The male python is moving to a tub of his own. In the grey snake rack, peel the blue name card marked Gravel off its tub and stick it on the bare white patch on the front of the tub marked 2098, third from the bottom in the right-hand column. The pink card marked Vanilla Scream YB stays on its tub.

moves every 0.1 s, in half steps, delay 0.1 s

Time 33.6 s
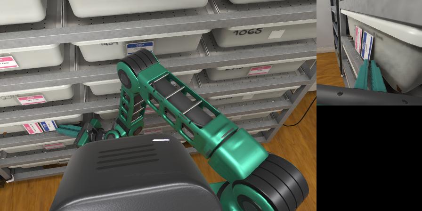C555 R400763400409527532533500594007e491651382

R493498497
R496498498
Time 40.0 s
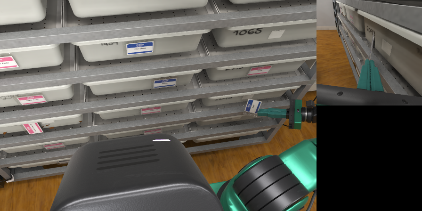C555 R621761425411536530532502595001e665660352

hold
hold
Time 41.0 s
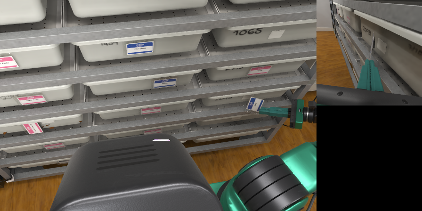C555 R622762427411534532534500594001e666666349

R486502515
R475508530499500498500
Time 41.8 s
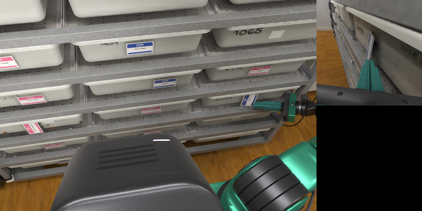C555 R618764437411534531533500594001e663671354

R494502516
R495500513
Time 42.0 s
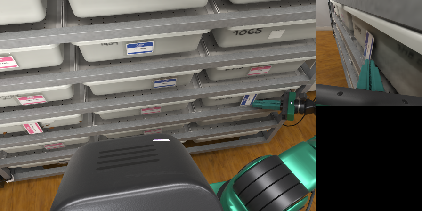C555 R618764439411534531533500594002e662672354

hold
hold
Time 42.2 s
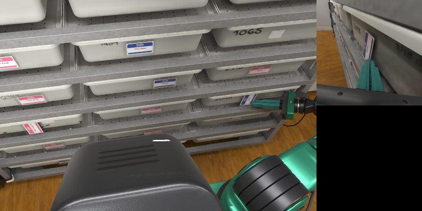C555 R618765440411534530533500595002e662673355

hold
R499498498500500500500
hold
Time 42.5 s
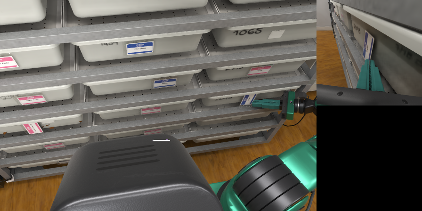C555 R618765440411534530533500595002e662673355

hold
hold
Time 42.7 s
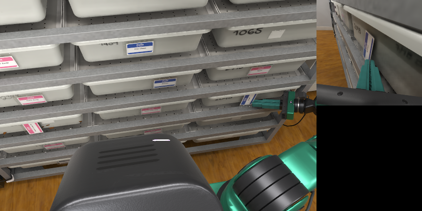C555 R618765439411534530532500595002e662674355

R499498498500500500500
hold
hold
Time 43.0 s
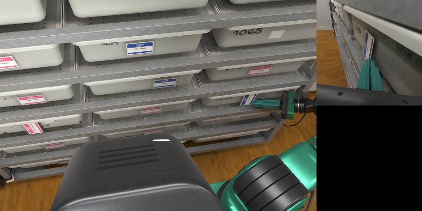C555 R618765439411534530532500595002e662674355

hold
R499498498500502500511
hold
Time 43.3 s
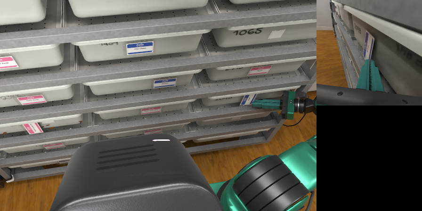C555 R618765439411534529531500595002e662674355

hold
hold
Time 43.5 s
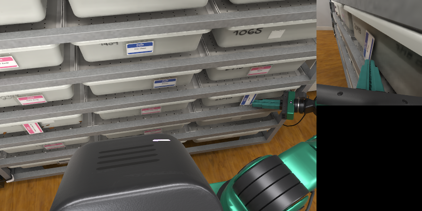C555 R618765439411534530532500595002e662674355

hold
hold
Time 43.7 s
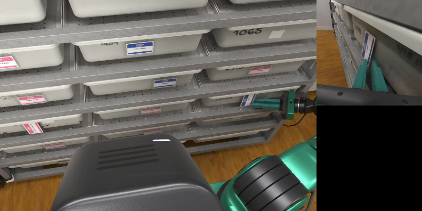C555 R618765439411534530532500595012e662674355

R502496499
R509496499500502500500
R515494497499506498500
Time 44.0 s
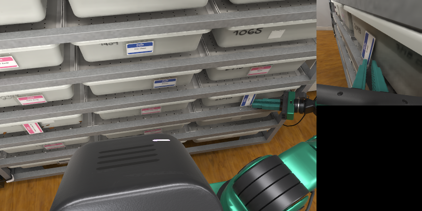C555 R618765439411534530532500595012e662674355

R515488487499514496500
R507480475497522492500
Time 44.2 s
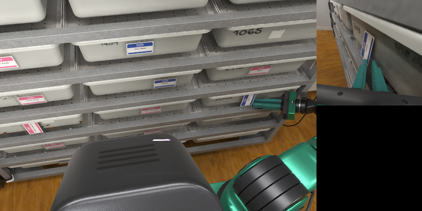C555 R619764439411534531533500594013e662673354

R493474470496528491500
R482472471496532491487
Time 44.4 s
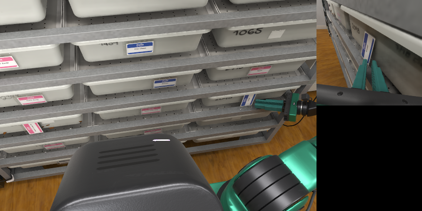C555 R620763437415537538541500591013e664663354

R474472474496532491500
R470472479494530492500
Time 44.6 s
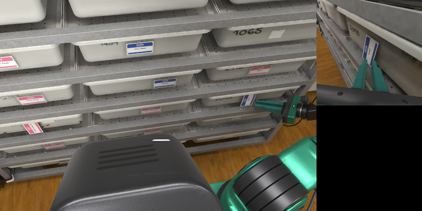C555 R619760434421540547551500586013e664650354

R467476492494528492500
R470480502495524493500
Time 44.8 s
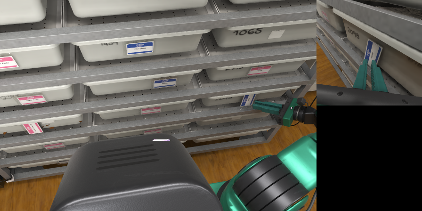C555 R616757432428543555560500580000e663639354

R473486514497518495500
R480490520499512498500e478492531
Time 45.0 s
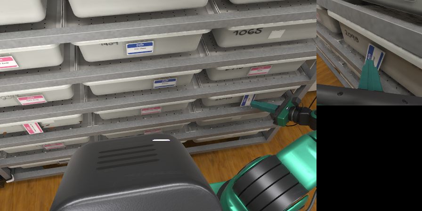C555 R612755433436546561569499573000e661631356

R487494517e482504530
R495494511500502500500e488508521
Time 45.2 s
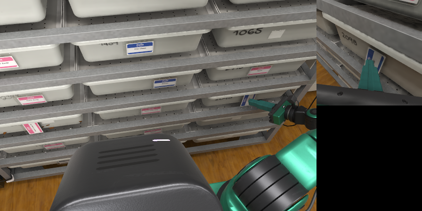C555 R610755435438547563571499570000e660631357

R499494506e494510512
R498494504
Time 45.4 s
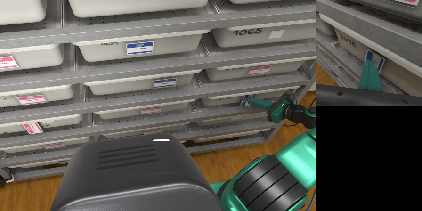C555 R610754436439547563572499570000e659630358

R497494507
hold
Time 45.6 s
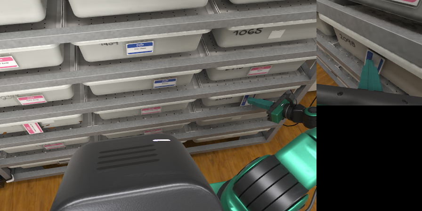C555 R610754436439548563572499570000e659630358

R497494510
R497492510
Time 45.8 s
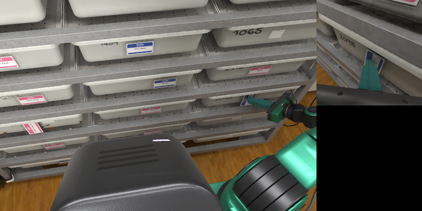C555 R610754436439548563572500570000e659630358

hold
hold
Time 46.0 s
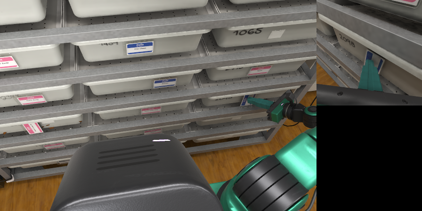C555 R610754437439548563571500570000e659630358

R496494505
R498494501
hold
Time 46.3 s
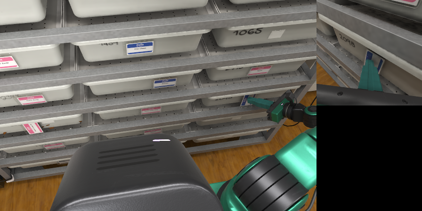C555 R610754436439548563571500570000e659629358

R499496498
R501496492
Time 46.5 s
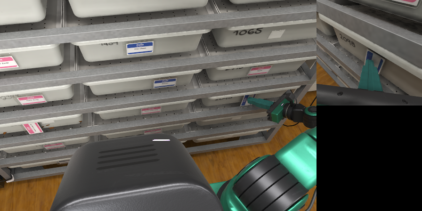C555 R610754436439548563572500570000e659629358

R503496483
R505498472
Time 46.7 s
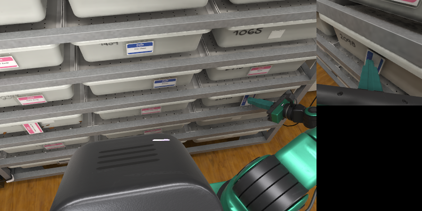C555 R610754436439547563572499570000e660630357

R507496461500500500540
R513490442494506495540
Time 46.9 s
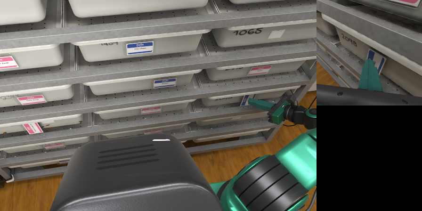C555 R610754433439547563572499570000e660630356

R518482428487512492540
R522474418483516487540
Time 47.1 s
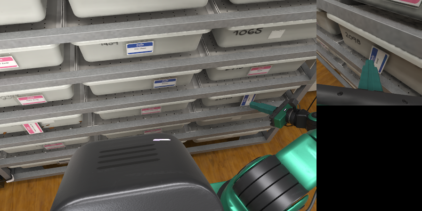C555 R611753428441549564573499569000e661627354

R528470411480518485540
R528466416481518484540
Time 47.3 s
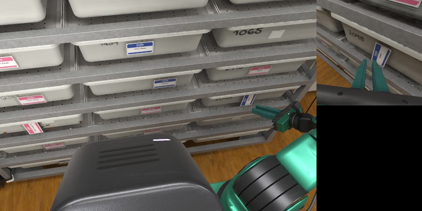C555 R614750417449557564578500563040e659613349

R526470433483516487540
R516480457489510491540
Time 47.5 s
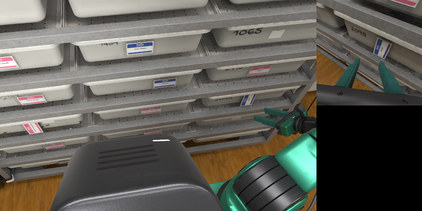C555 R617747409456564563582499557080e657604346

R506494484495502496540
R500500497499500498519
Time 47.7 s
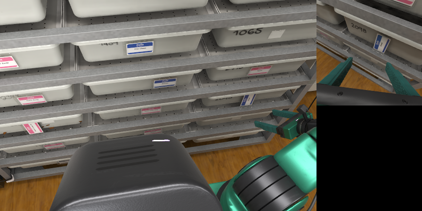C555 R619745406460567563584499555108e656602346

R499498498500500500500
R499498498
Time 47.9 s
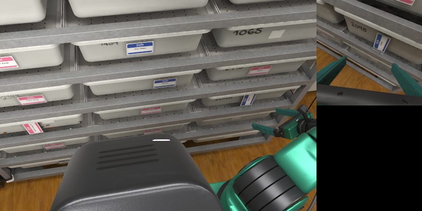C555 R619746406460567562584498555127e655602346

hold
hold
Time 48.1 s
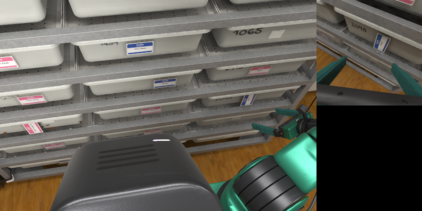C555 R619745406460567562584499555127e655602346

hold
hold
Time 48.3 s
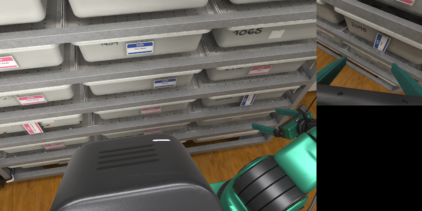C555 R619745406460567562584499555127e656602346

hold
hold
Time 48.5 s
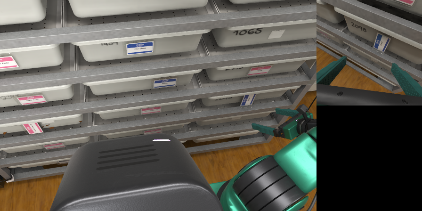C555 R619745406460567562584499555127e656602346

hold
hold
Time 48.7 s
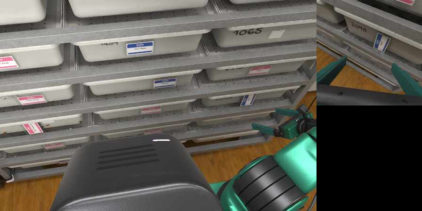C555 R619745406460567562584499555127e656602346

hold
hold
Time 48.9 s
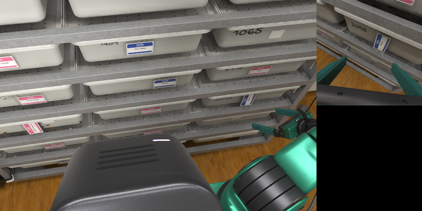C555 R619745406460567562584499555127e656602346

done
